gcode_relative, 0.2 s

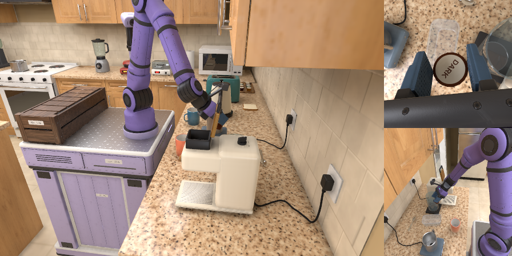R 659 -288 243, 61 38 -70, 52 -86 -2, 46. Camera 664 -1181 619, -12 89 -43, 99 14 0

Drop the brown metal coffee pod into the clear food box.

G91 G1 X22.4 Y33.2 Z-23.4 A-1.7 B2.3 C-2.4 S41.7
